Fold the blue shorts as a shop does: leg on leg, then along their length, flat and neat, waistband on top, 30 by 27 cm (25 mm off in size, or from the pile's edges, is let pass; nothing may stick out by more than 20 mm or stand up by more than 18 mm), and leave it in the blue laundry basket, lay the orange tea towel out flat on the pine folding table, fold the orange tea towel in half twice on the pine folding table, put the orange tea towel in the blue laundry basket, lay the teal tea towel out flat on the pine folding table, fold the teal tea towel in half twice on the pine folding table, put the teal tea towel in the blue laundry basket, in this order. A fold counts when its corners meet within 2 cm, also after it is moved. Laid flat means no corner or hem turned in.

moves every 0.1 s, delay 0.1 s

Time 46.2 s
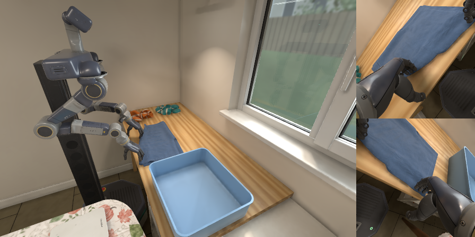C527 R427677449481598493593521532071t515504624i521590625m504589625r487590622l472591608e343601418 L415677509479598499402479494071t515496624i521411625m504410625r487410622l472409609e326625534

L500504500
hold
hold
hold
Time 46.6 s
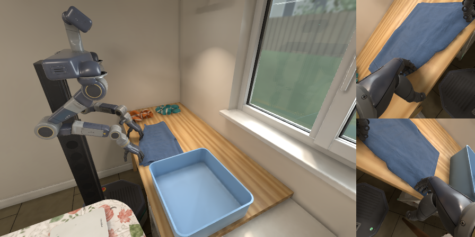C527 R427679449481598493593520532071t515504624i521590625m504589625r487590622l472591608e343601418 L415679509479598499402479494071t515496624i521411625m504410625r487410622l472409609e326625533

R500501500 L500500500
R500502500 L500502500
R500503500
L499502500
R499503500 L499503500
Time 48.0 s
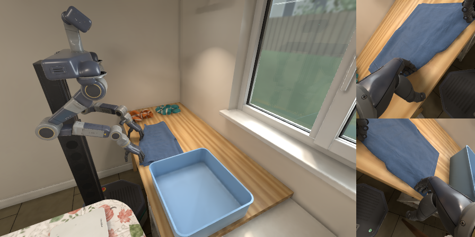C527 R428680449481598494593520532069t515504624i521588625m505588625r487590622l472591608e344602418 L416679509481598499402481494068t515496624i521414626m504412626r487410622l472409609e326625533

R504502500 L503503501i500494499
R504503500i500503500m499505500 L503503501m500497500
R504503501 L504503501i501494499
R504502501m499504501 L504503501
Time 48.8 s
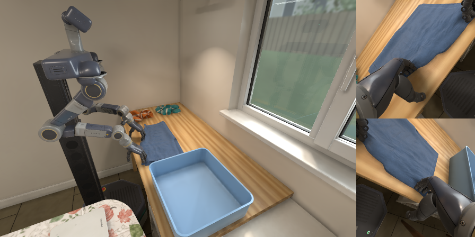C527 R431679450482598494593519532071t515504624i521590626m504589625r487590622l472591608e346605418 L419679510481598499402481494071t515496624i521410625m504411625r487410622l472409609e329626533

Li500496500m500497500
hold
Ri500502500 Lm500498501
hold
Li500497500
R500501500t500505500i500498500m500498500r500497500l500494501 L500502501t500494500i500501500m500503500r500504500l500504500
R500490500500500500500t500512500i500490500m500489500r500489500l500489501 L499492501500499500500t500487500i500510500m500512500r500512500l500511500
R501478500501499499500m500488500l500494500 L499480501500498499500i500511500l500510500
R502470501501495498500t500505500i500491500m500495500r500496499l500497500 L500471501500495498500t500495501i500510500m500505500r500505500
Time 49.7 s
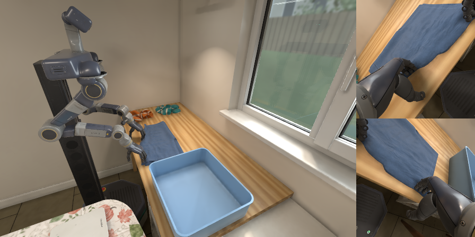C527 R431676450482598494593519532058t515511624i521584626m504583626r487584622l472583610e345604417 L419677510481598499402481493057t515488624i521415626m504417626r487417622l473418610e328626533

R504468502501491497500t500503500m500497500r500496499l500498500 L500469503501491497500t500498501m500503500r500503500
R512468504502489497500t500504500r500494500l500493500 L502468506501489497500t500498500i500501500r500505500l500504500
R520468507502487498500t500502500i500499500r500497500l500498500 L504468510501487497500t500492499i500503499m500504499
R529469510502486498500t501504500i500497500m500498500 L508469515501486497500t500499499i500502499m500501499r501500500l500499500
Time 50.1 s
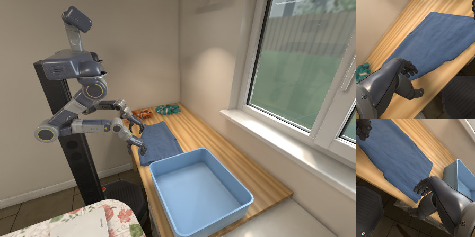C527 R435662451487599494588514545047t515517624i521578626m504578625r487577622l472578609e350606411 L419663512486599497403486479047t515484625i521422626m504422626r487424622l472422609e329627533

R535472513502486497500t500499500i500499500m500499500 L510472519501487497500i500501500
R540476514501487497500 L512476521501487498500i500499500m500499500r500497500
R542480514501488498500 L512480522501488498500
R540486514501490498500 L511485521501490498500
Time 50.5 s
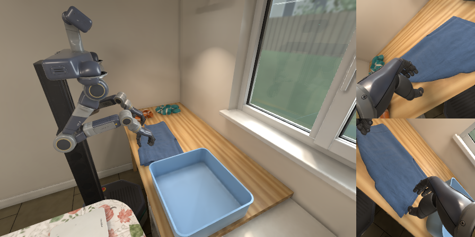C527 R452651456493600494577509563046t515517624i521577626m504577625r487578621l472580609e372624418 L424651520491600496409491460045t515483624i521423625m504423625r488422622l472421609e337629532

R534490512501492498500 L509490518501492498500
R519494507501496499500 L505495511
hold
L498499499500499500500
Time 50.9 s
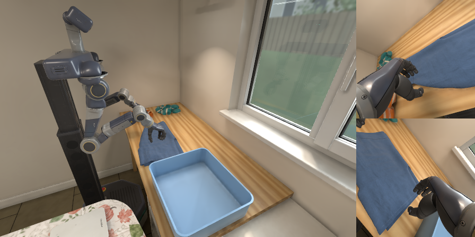C527 R464647461495600495571507570046t515516624i521577626m504577625r487578621l472580609e385630426 L428648527494600496413493451046t515483624i521423625m504423625r487422622l472420609e340630531

hold
hold
R506503506499502500500 L511503504500501500500
R512506512499505501500 L522506508500502501500
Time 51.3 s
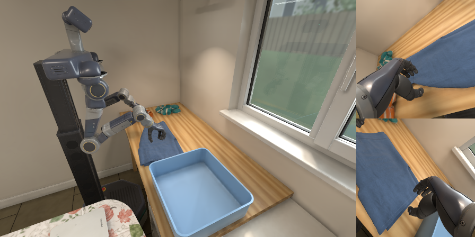C527 R464647460495600495571507570046t515516624i521577626m504577625r487578621l472580609e384630426 L428647526494600496413493450046t515483624i521423625m504423625r487422622l472420609e340630531

R516509515499506502500 L528510511499502502500
R518512517498507502500 L530512511499502502500
R518515518498509502500 L531515511499503502500
R517518517498510502500 L531518511499503502500
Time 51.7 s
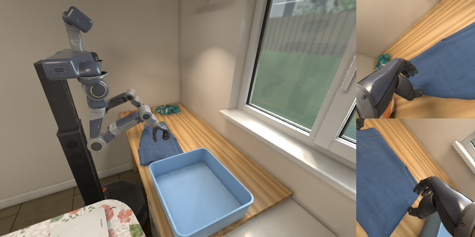C527 R471651466492599493577511563046t515516624i521577626m504577625r487578621l472580609e391631430 L440651530491599496412490453046t515483624i521423625m504423625r487422622l472420609e351632532

R516521516498509502500 L529520510498502502500
R516523516499509502500 L526522508498503502500
R515524515499510502500 L522523507499503502500
R512525513498510502500 L519524505499502502500
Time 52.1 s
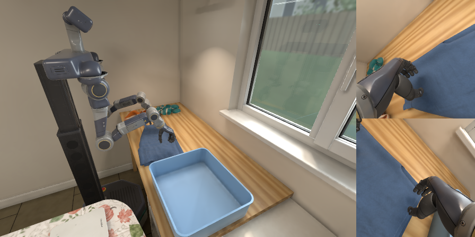C527 R479662474486599493586516549046t515516624i521577626m504577625r487578621l472580609e399632436 L454662535486599493411484458046t515483624i521423625m504423625r487422622l472420609e365632534

R510526510498510502500 L516525503499502502500
R508527508499509501500 L512525502499503502500
R506525506500508501500 L508523501
R504521504500507501500 L505520501500501500500
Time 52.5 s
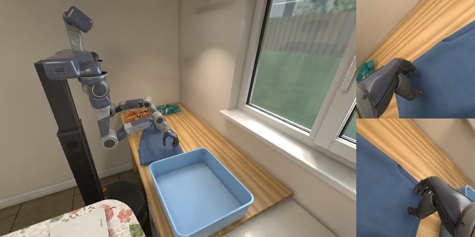C527 R484674479481598493591520536046t515516624i521577626m504577625r487578621l472580609e402632438 L461673536481598492410480462046t515483624i521423625m504423625r487422622l472420609e369631535

R501512502 L502512501500501500500
L500503500
hold
hold
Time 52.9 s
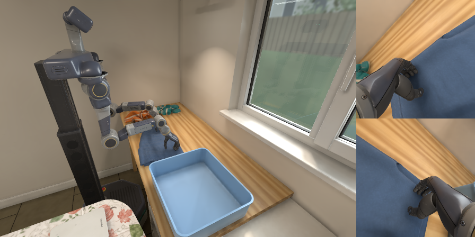C527 R485678480480598493593521532046t515516624i521577626m504577625r487578621l472580609e402632438 L462678536481598492409480463046t515483624i521423625m504423625r487422622l472420609e370631535

hold
hold
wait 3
R499500499 L499501500
R499502499 L499503500
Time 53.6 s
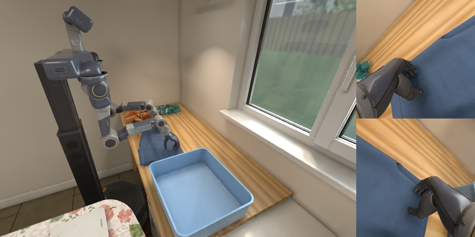C527 R485678480480598493593521532046t515516624i521577626m504577625r487578621l472580609e402632438 L462678536481598492409480463046t515483624i521423625m504423625r487422622l472420609e370631535

R499503499 L499504500
hold
R499501500 L499501500
L499501499
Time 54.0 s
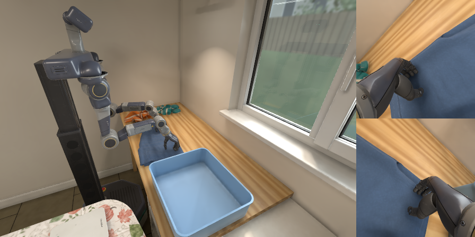C527 R485679479480598494593521532046t515516624i521577626m504577625r487578621l472580609e402632438 L462679536481598492409480463046t515483624i521423625m504423625r487422622l472420609e370631535

L499501499
Rm500501500 L498501500
R498501499i501501499 L498501500i500500501
Lm500500501
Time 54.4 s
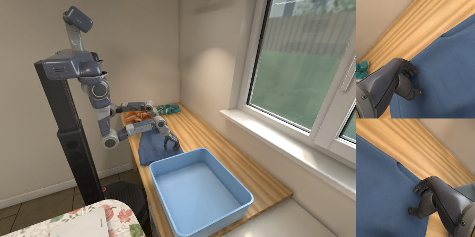C527 R485679479481598494593520532046t515516624i521577625m504577625r487578621l472580609e402632438 L462679536481598493409480463046t515483624i521423625m504423625r487422622l472420609e369631535

hold
R499500500
Li500499500
Ri500500501
hold
R500500500 L499501500
R501501500 L501501500
R502501501 L502501501
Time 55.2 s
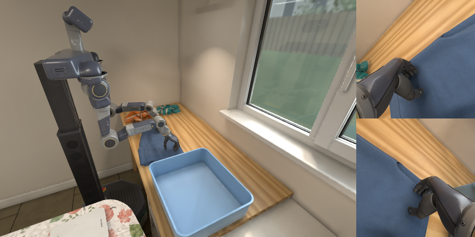C527 R485679479481598493593521532046t515516624i521577625m504577625r487578621l472580609e402632438 L462679536482598493409480463046t515483624i521423626m504423626r487422622l472420609e370631535

R503500501i500501500 L502501501
R503500501 L503501501i500498500m500499500
R503500501 L503501501
R503500500i500502500 L503501501i500497500
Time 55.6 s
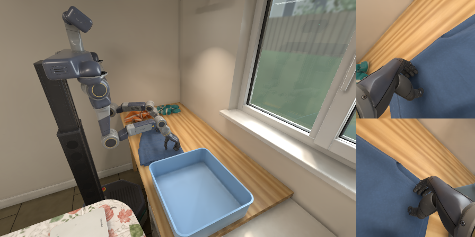C527 R486679480480598493593521532045t515516624i521576625m504577625r487578621l472580609e403632439 L463679537481598493409480463044t515483624i521425625m504424625r487422622l472420609e371631535

R503500500i500503500 L502500501i500496500m499498500
R503500501 L502500501m499497500
R503500501 L503500502i500496500
R502500500 Li500496500
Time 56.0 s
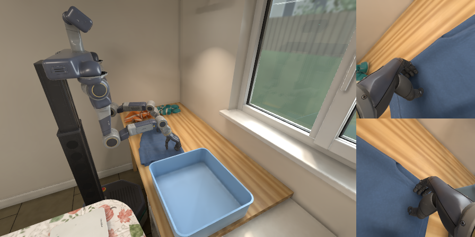C527 R487679480480598494593521532046t515516624i521577625m504577625r487578621l472580609e404632440 L464679537481598493409480463045t515483624i521424625m503423625r487422622l472420609e372631535

R501500500i499503500m501502500 Li500496500m500498500
Rm501502501 L500501500
hold
Ri500503501m500502501 L500500500m501499501
Li500496501
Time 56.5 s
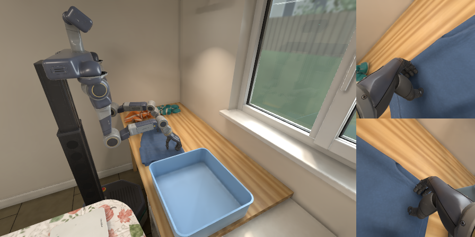C527 R488679480480598493593521532047t515516624i520578625m505577626r487578621l472580609e405632441 L465679537481598493409480463046t515483624i521423625m504422625r487422622l472420609e372631535

R501500501 L502500501
R502500501i501502500m499502500 L503500501
R503501501 L502500501
R503500501 L502500501i500497500
R502500500i500502500 L502500501
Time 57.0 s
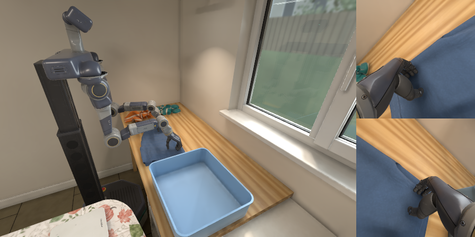C527 R489679481480598493593521532047t515516624i521577625m504578625r487578621l472580609e406632442 L466679538481598493409480463046t515483624i521422626m504422625r487422622l472420609e374630535

R502500500 L502500501i500498500
R502500501 L502500501
R502500500 L502500501
R503500500i500501500m500501500 L502500501
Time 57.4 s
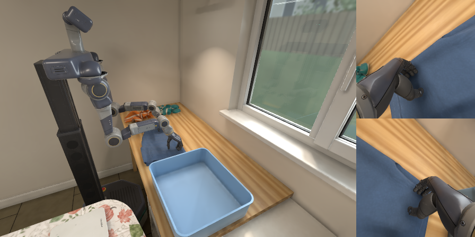C527 R490679481480598493593521532047t515516624i521578625m504578625r487578621l472580609e407632442 L467679538481598493409480463046t515483624i521422625m504422625r487422622l472420609e375630536

R503500500 L503500501
R502500500 Li500499500m499500500
R502500500 L501500500
Rm500501501
